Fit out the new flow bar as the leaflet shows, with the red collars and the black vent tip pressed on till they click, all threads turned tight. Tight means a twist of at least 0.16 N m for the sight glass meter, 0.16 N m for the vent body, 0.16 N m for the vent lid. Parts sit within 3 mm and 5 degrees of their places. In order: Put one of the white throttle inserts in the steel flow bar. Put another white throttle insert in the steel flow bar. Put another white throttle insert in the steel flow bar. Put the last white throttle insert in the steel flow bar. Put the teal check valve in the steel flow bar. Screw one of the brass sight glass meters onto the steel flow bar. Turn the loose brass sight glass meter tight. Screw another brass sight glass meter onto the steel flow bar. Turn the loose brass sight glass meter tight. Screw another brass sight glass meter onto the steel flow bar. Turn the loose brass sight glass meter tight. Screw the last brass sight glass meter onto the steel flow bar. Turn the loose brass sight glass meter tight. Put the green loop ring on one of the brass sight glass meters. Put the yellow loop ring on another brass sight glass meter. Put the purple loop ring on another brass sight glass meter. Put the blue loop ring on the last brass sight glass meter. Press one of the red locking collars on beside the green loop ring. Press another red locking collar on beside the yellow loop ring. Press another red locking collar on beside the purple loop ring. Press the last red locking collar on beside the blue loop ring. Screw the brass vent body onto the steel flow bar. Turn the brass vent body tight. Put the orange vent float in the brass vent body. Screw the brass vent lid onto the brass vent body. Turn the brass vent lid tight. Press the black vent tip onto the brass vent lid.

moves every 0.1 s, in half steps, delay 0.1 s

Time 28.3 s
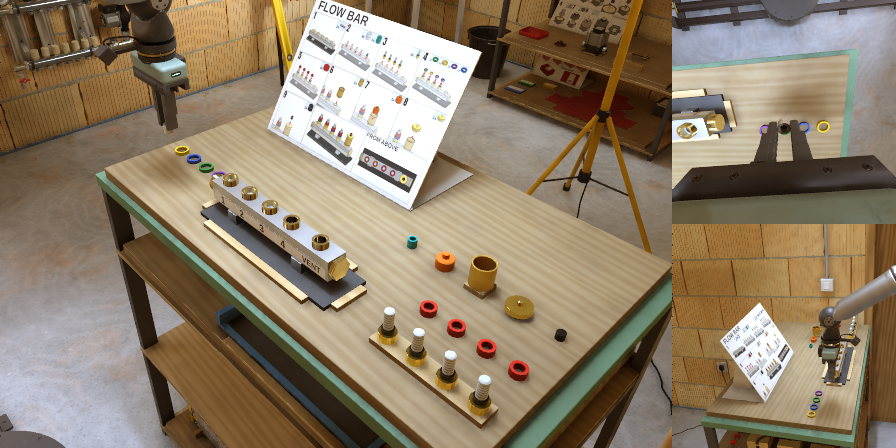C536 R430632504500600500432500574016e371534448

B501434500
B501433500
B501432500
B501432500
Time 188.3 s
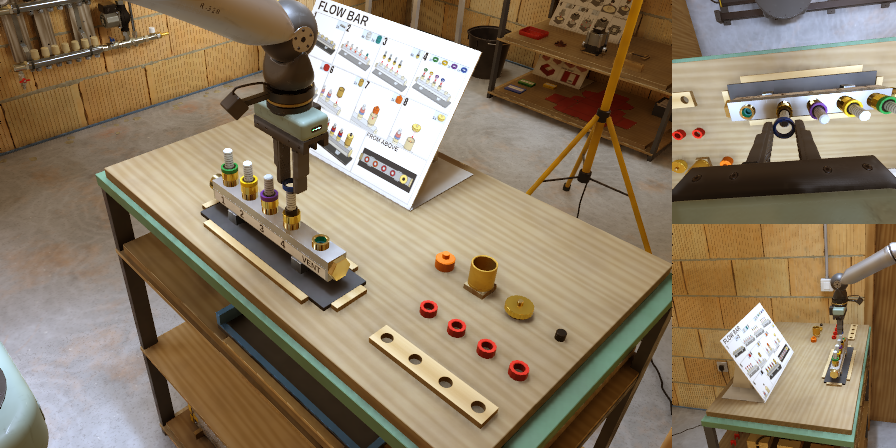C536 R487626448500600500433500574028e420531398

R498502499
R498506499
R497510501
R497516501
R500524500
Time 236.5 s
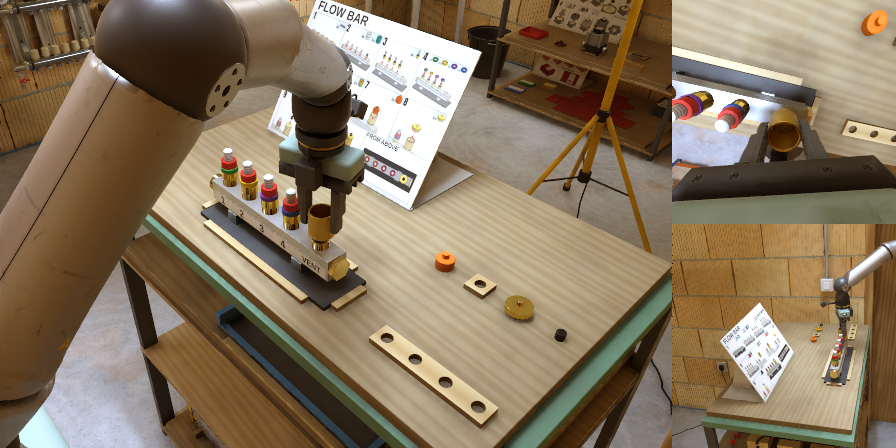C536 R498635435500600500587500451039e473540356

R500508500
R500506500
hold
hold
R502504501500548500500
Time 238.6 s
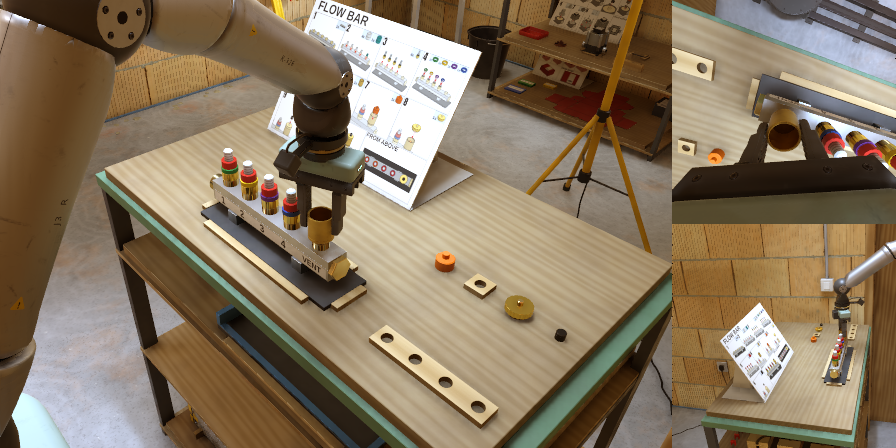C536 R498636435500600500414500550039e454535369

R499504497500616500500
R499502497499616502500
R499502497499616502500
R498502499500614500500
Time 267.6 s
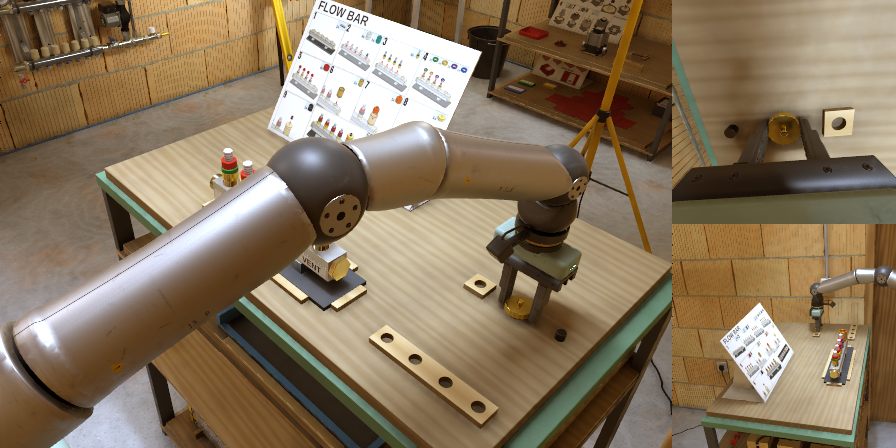C536 R572660417500600500433500574041e497578372

R500500500500500500490
R500500500500500500490
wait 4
R491482503500478500500
R477462505500450500500
R457448509500424500500
R439446514500404500500
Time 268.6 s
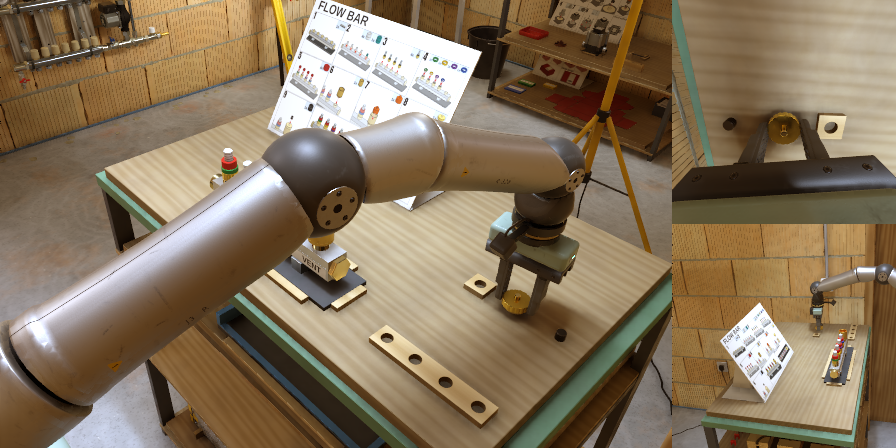C536 R570656418500600500420500560041e496574371

R427448517500396500500
R423450517500394500500
R422454519500392500500
R422454519500392500500
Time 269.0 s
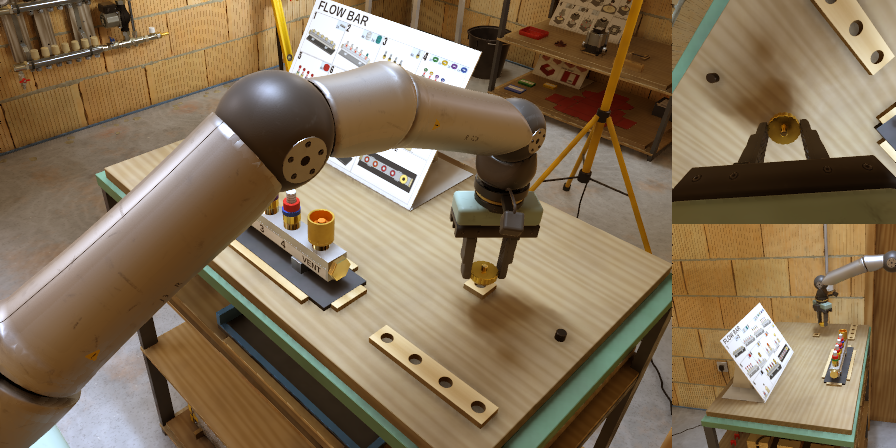C536 R555645421500600500401500489041e488559367

R421456519500394500500
R421460519499394502500
R418462520497394501500
R418464520500394500500
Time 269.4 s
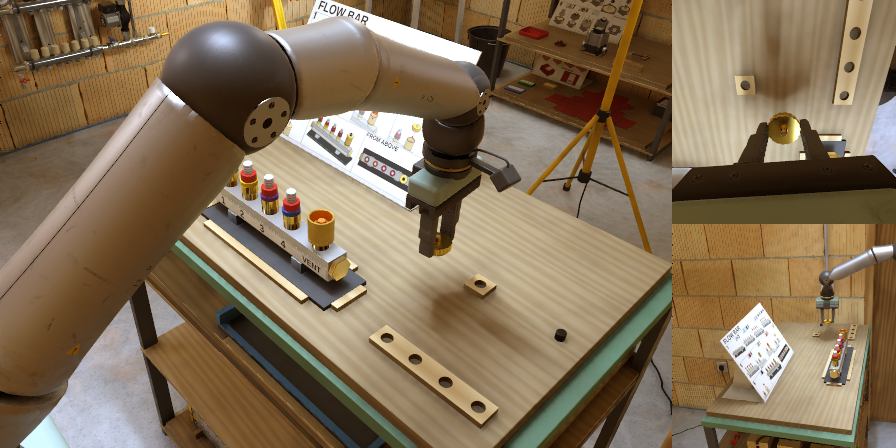C536 R538635426500600500440500420041e481548361

R416464519500392500500
R416468519500392500500
R416474519499394502500
R416478519499396502500
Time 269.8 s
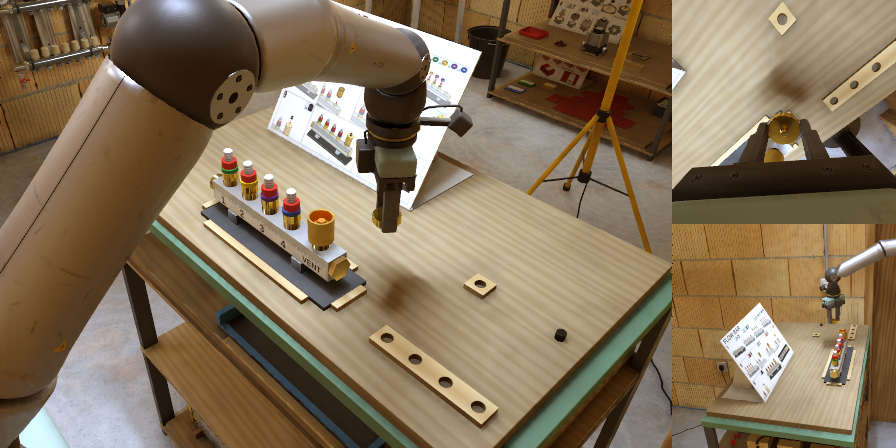C536 R521628430501600500508500400041e475541356

R421486519500408500500
R429498517500422500500
R452512512499442502500
R475520507499462502500
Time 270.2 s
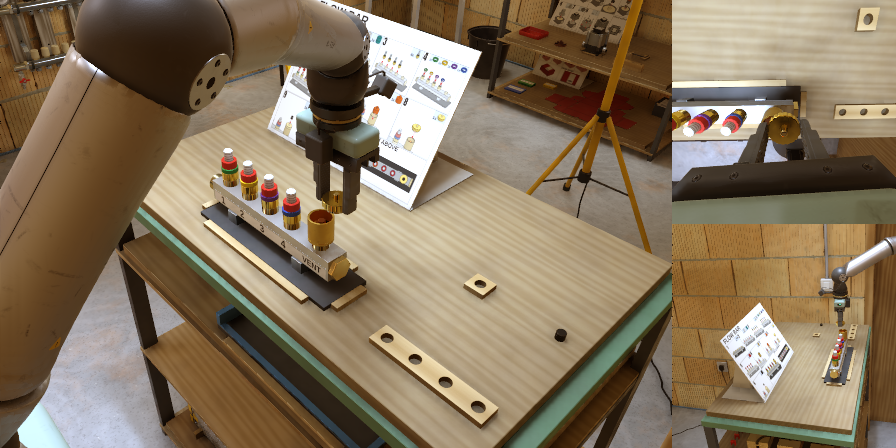C536 R502625434501600500577500437041e471538354

R491516503500482500500
hold
R500500500
hold
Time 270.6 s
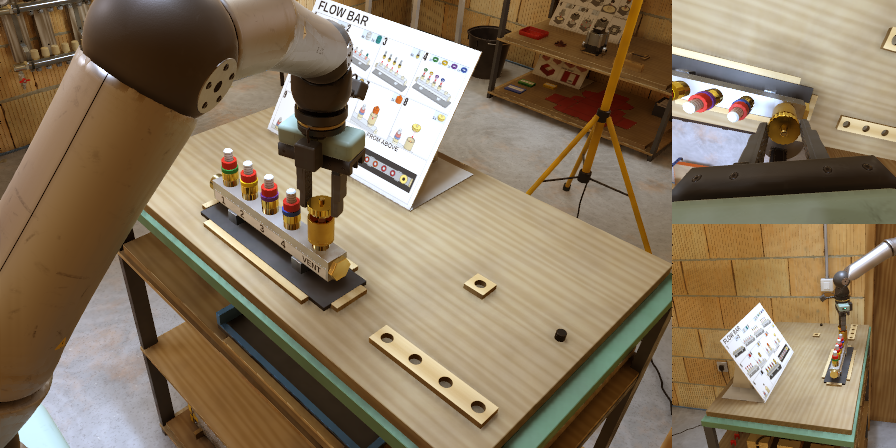C536 R498628435500600500587500451041e472538354

hold
R499500497
R499502496
R499504496
R501506498
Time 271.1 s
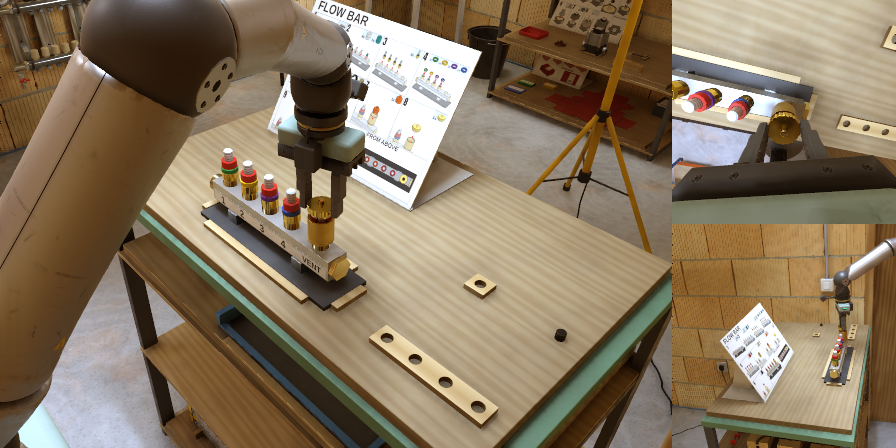C536 R498628435500600500587500451041e472538354

R500508500
R500508500
R500508500
R500506500
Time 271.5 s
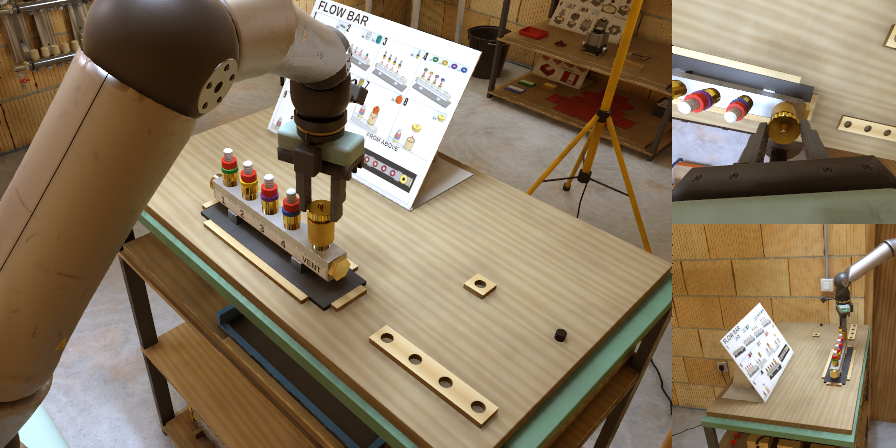C536 R498629435500600500587500451041e472538354

hold
hold
R500506500500546500500
R500506500500596500500
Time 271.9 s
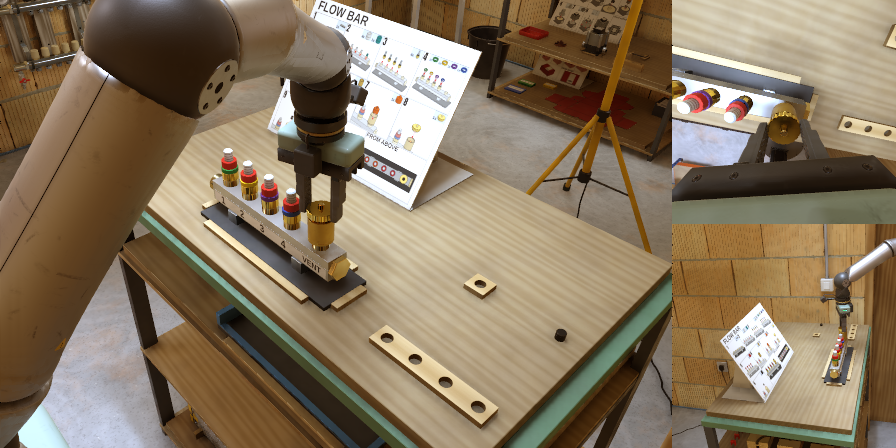C536 R498630435500600500585500447041e473538354

R500506500500614500500
R500506500500614500500
R503506499500616500500
R503506499500616500500
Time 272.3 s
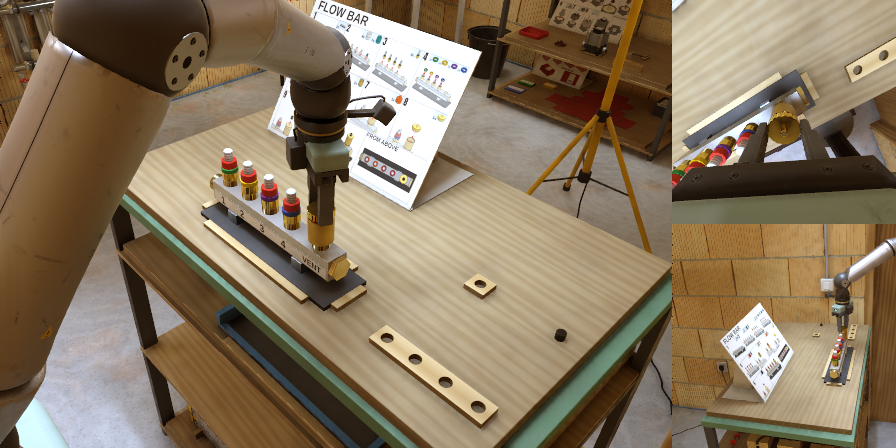C536 R498630435500600500518500402041e467536357

R503506499500616500500
R501506498500616500500
R501506498500616500500
R501506498500616500500
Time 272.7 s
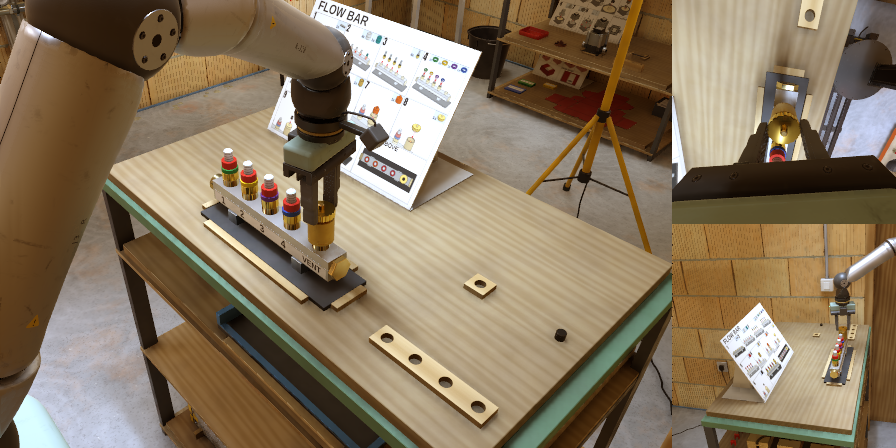C536 R498630435500600500436500423041e462535361

R501506498500616500500
R501504498500616500500
R501504496500616500500
R501504496500616500500
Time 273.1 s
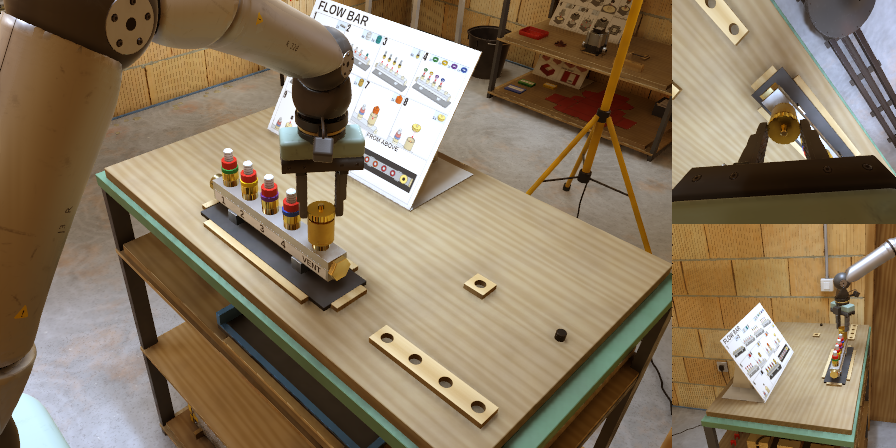C536 R498630435500600500400500499041e457534364

R501504496500616500500
R499504497498616499500
R499504497498616499500
R499504497500616500500
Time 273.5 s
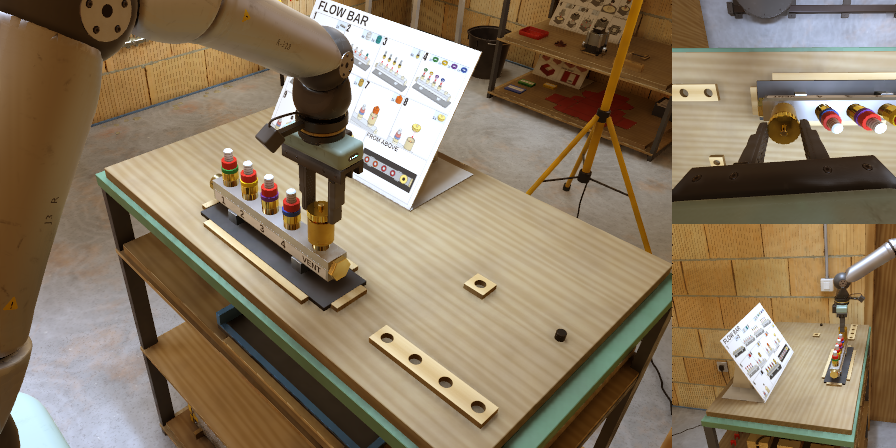C536 R498630435500600500434500575041e453533366

R499504497500616500500
R499504497499616502500
R499504497499616502500
R499504497500616500500
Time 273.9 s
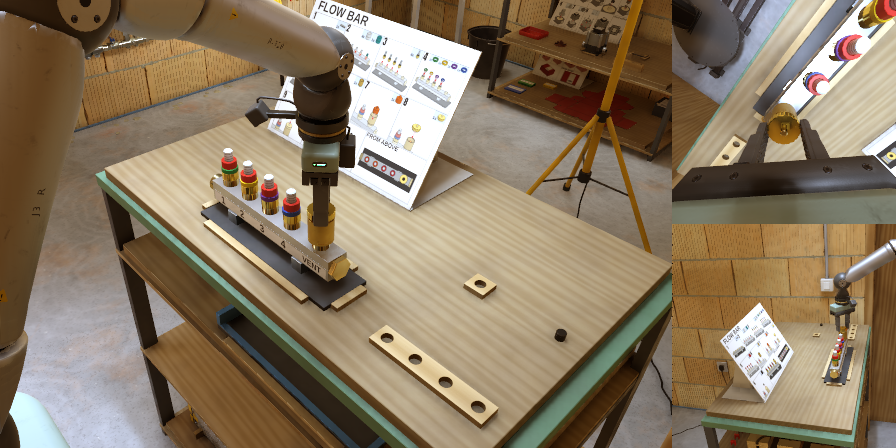C536 R499630435500600500515500599041e449533369

R498504499500616500500
R498504499499616502500
R498504499500616500500
R498504499500616500500
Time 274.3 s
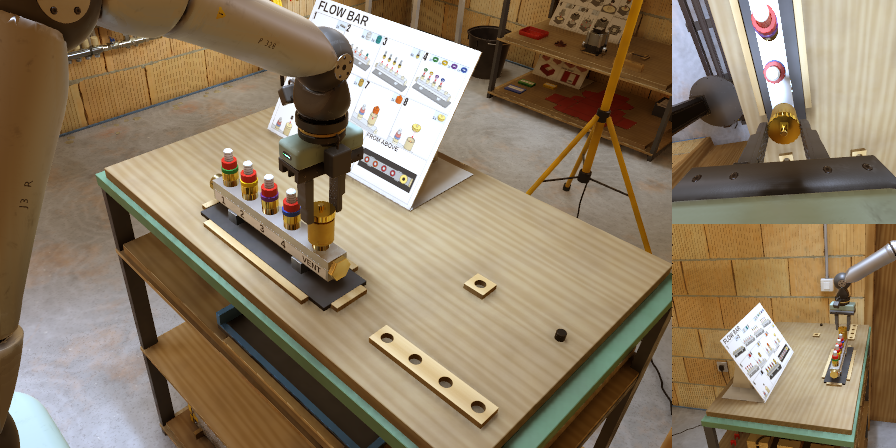C536 R498630435500600500585500552041e444534372

R500504500499616502500
R500504500500612500500
R500504500500600500500
R500504500500586500500
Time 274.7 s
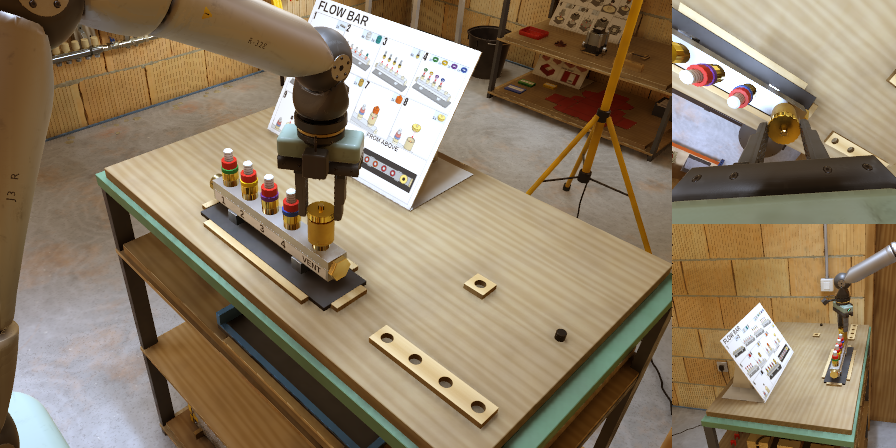C536 R498630435500600500596500472041e440535376

R500502500500564500500
R500502500500542500500e482508515
R500502500500522500500
hold
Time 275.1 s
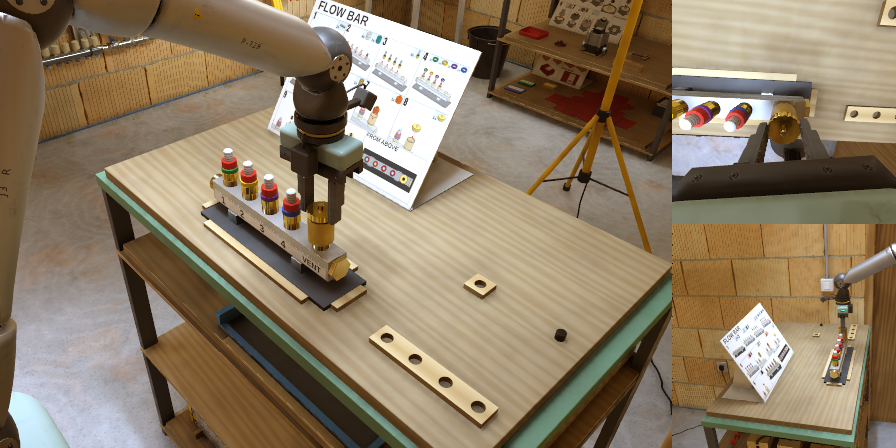C536 R498630435500600500576500435041e436536379

hold
R500504500500502500511
hold
hold
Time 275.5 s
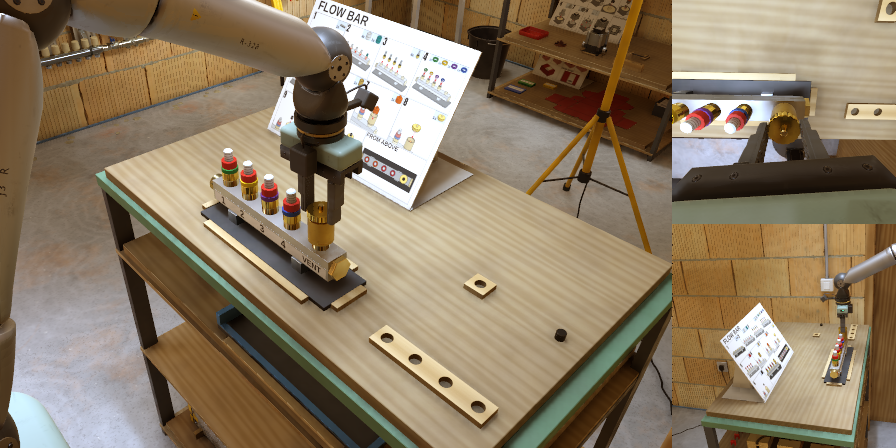C536 R498630435500600500575500434051e436536379

R502500501
R502498501500492500500
R500500500500452500500
R498500499500408500500
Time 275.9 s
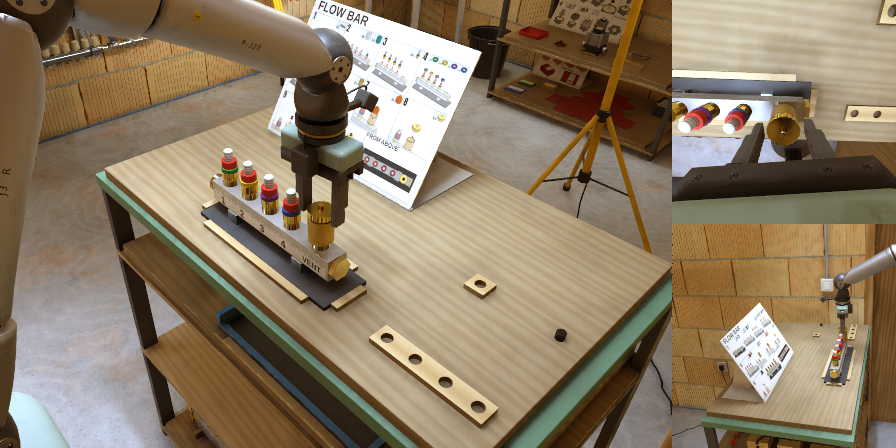C536 R498630435500600500579500439052e436537380

R501500498500390500500
R500500500500386500500
R499500502499386502500
R500498500499386502500
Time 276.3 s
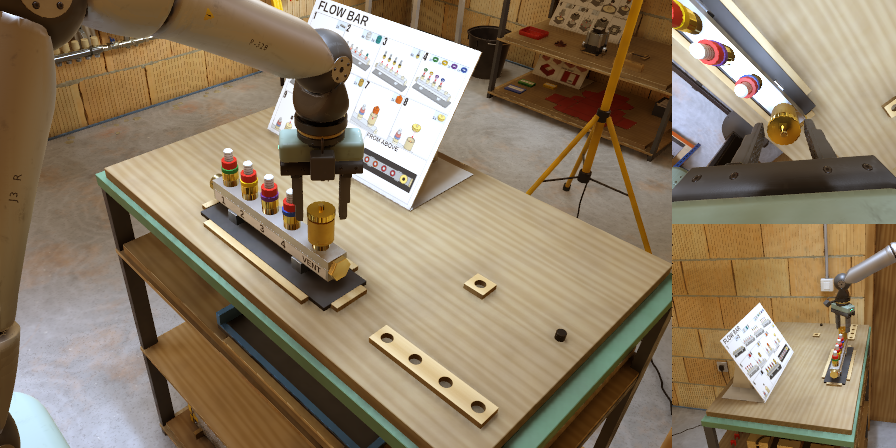C536 R498631435500600500598500517052e440535376

R500500500502386501500
R500500500502386501500
R500500500500386500500
R500500500500386500500
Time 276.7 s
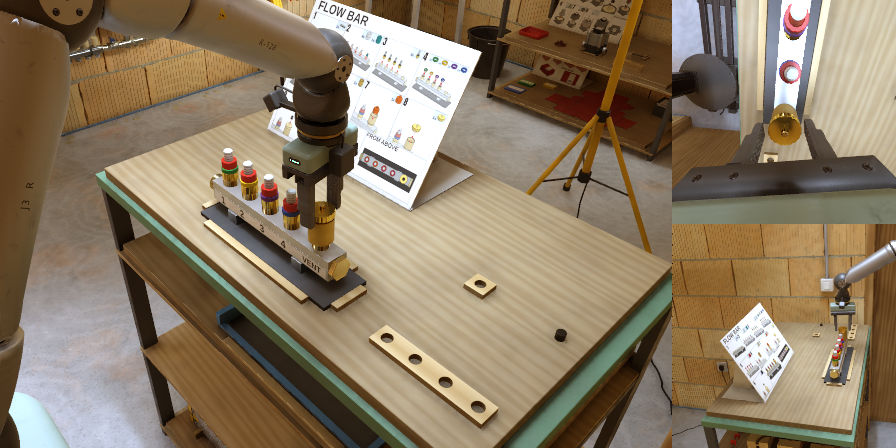C536 R498630435500600500551500586052e445534372

R500500500500386500500
R500500500500386500500
R500500500500386500500
R500500500500386500500
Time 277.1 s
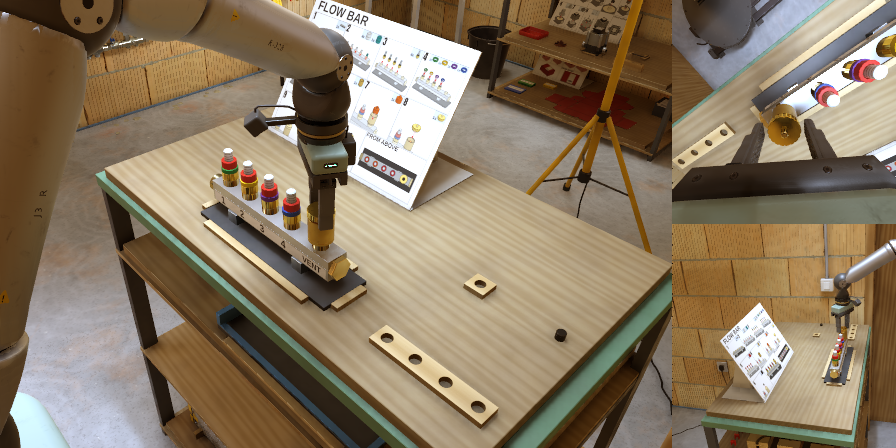C536 R498630435500600500467500594052e449534369

R500500500500386500500
R500500500500386500500
R501500498500386500500
R500500500500386500500
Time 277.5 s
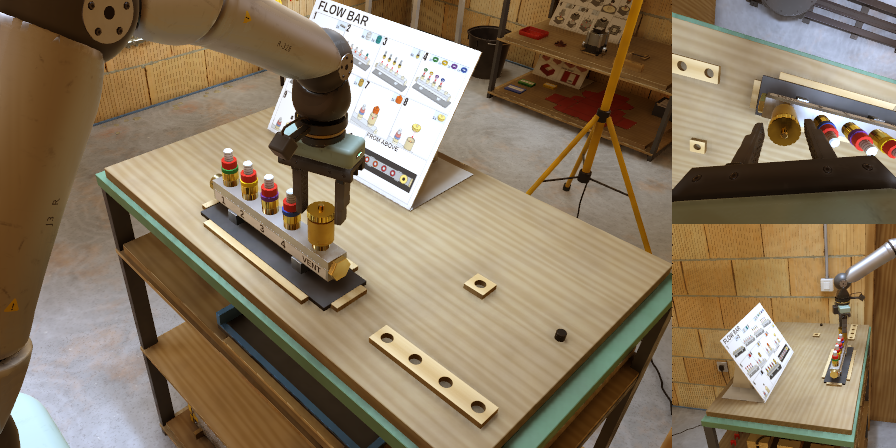C536 R498630435500600500411500546052e453534366

R500500500500386500500
R500500500500386500500
R500500500500386500500
R500500500500388500500
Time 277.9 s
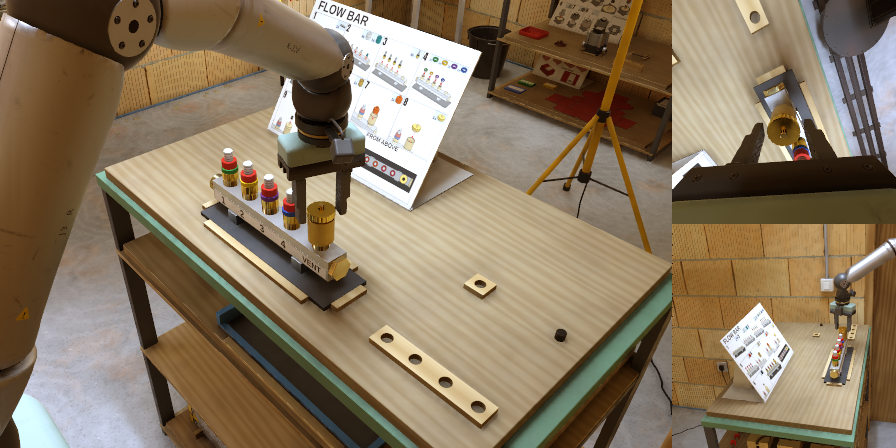C536 R498630435500600500412500452052e458534363

R500502500500386500500
R500502500500386500500
R500500500500386500500
R500500500500386500500
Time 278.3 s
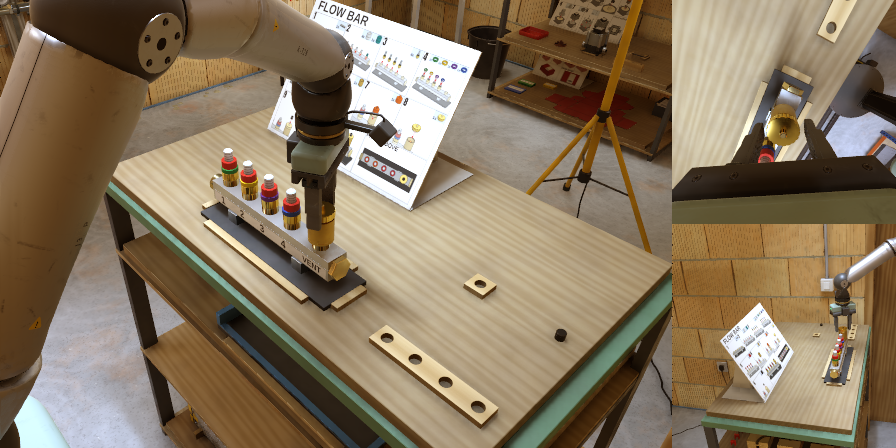C536 R498631435500600500469500405052e462535360

R500500500500386500500
R500500500500390500500
R500500500500400500500
R500500500500416500500
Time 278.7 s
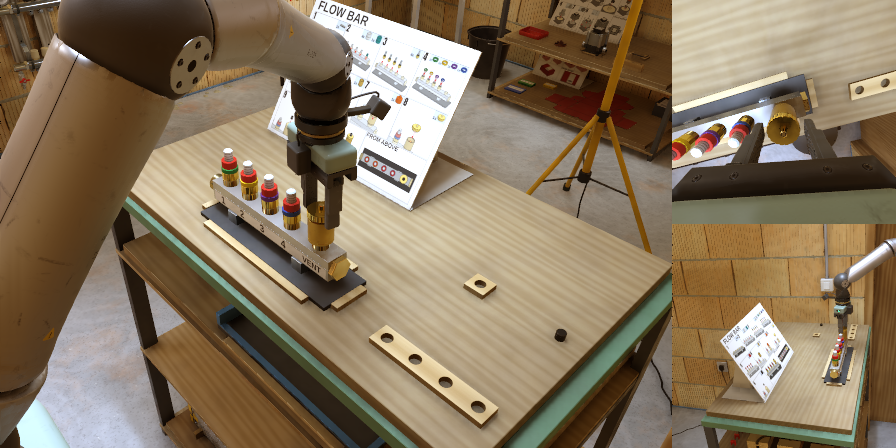C536 R498630435500600500560500420052e468537357

R500500500502440501500
R500500500500460500500
R500500500500478500500
hold
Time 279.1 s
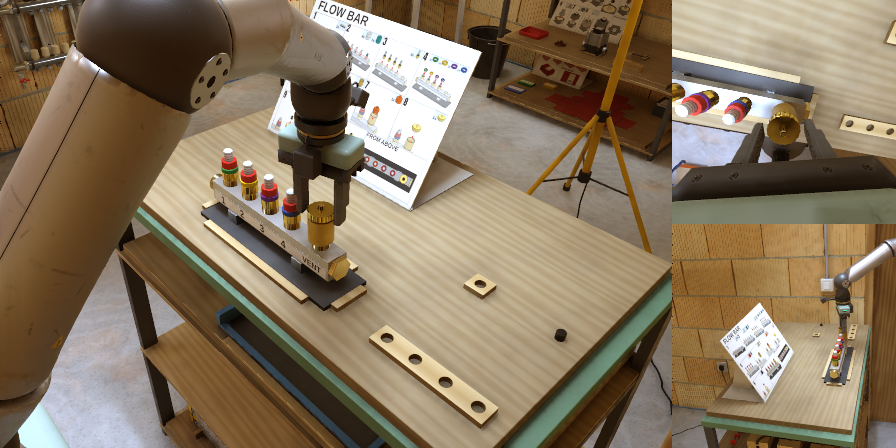C536 R498630435500600500587500451052e471538355

hold
hold
R500500500500502500460
R500500500500500500460
R500500500500500500460
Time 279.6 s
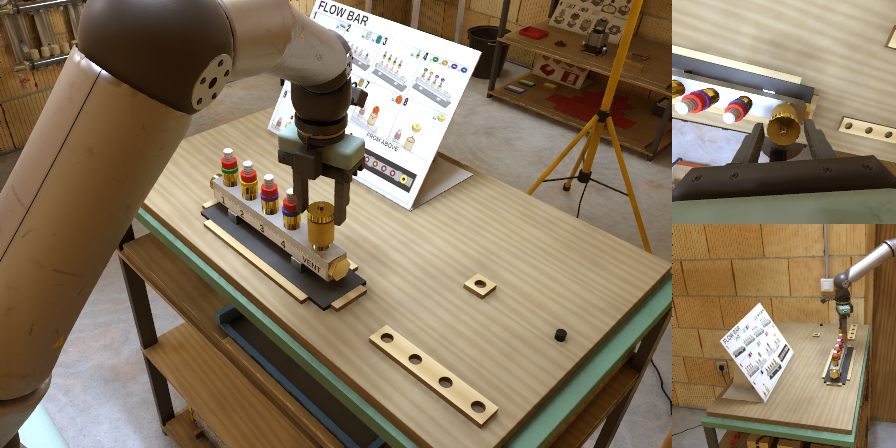C536 R498630435500600500587500451043e471538355

R500500500500500500490
R500500500500508500490
R500500500500548500490
R500500500500592500500
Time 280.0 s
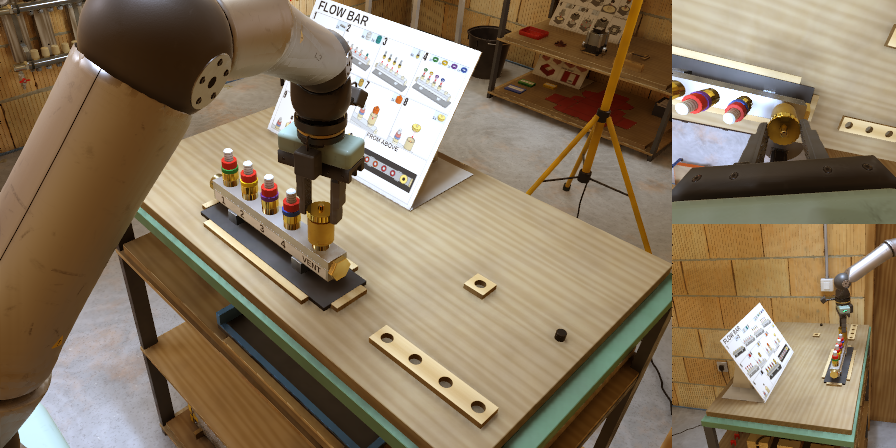C536 R498630435500600500587500451040e471538355

R500500500500610500500
R501500498500614500500
R501500498500614500500
R501500498500614500500
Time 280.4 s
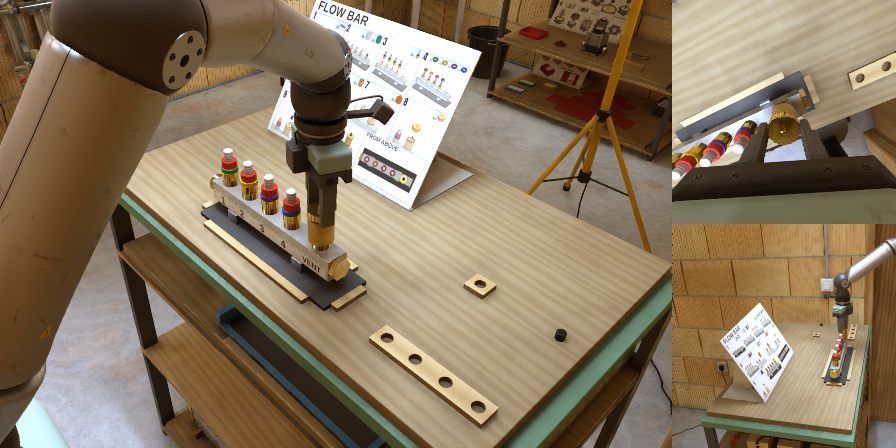C536 R498630435500600500538500407040e466536358

R501500498500614500500
R501500498500614500500
R501500498500614500500
R501500496500614500500
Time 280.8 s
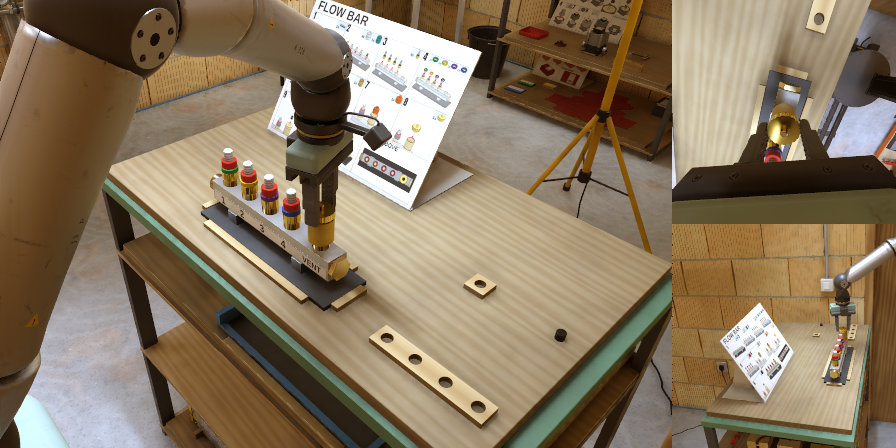C536 R498630435500600500445500417040e461535361

R501500496500614500500
R501500496500616500500
R501500496500614500500
R499500496500614500500
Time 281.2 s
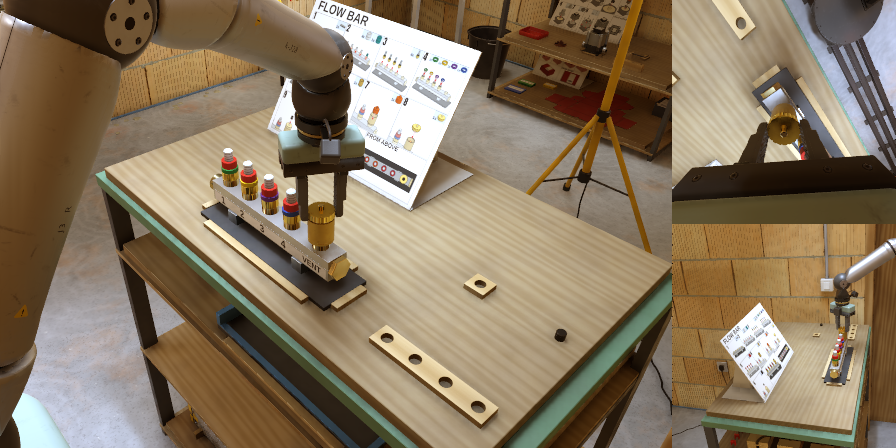C536 R498631435500600500401500489040e456534364

R499500496500614500500
R499498496500614500500
R499498496500614500500
R499498497500614500500
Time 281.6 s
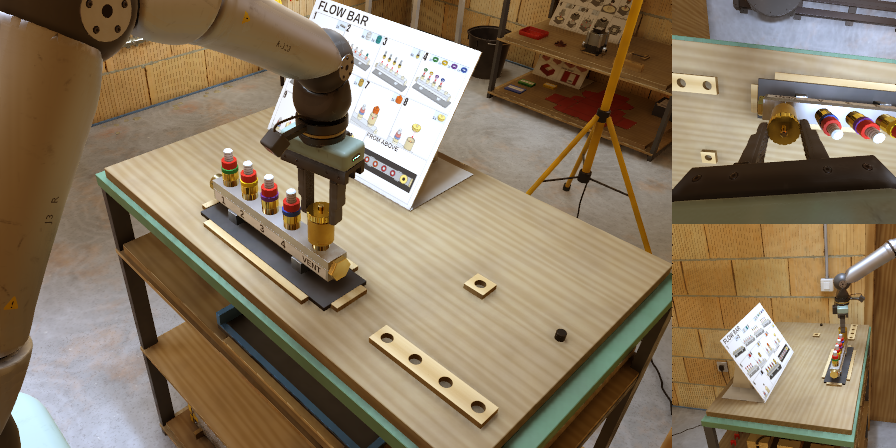C536 R498631435500600500427500568040e452534367

R499498497500614500500
R499498497500614500500
R499498497500614500500
R499498497500614500500
